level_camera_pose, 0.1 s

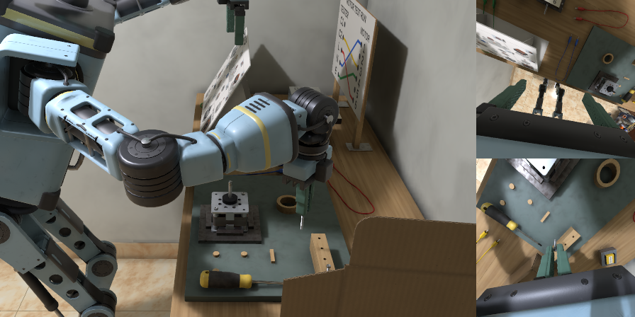R 147 574 851, 1 100 0, 57 -1 82, 8. L 1 358 1317, 0 100 0, 19 0 -98, 110. Base. Camera 734, 1 48 88, 100 -3 0
R537644463501600500557499582008 L500590579500600500519500402110 B500500500

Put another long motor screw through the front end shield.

R527644471500600501518499598000
